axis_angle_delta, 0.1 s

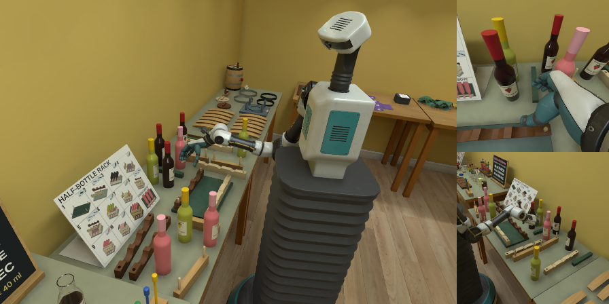R 544 -297 123, 29 47 -83, 83 -56 -2, 77, tips 15 1 124, 21 92 126, 4 93 126, -12 93 122, -28 94 107. Base. Camera 312 982 902, 2 -88 -48, -100 -7 7

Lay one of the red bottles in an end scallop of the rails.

position: 0.2 0.0 0.3; rotation: 0.74 -0.62 -0.25 2.0; gripper: 7.7; thumb: 0.0 0.0 0.0; index: 0.0 0.0 0.0; middle: 0.0 -0.1 0.0; ring: 0.0 0.0 0.0; little: 0.0 0.0 0.0
base: 0.0 0.0 0.0
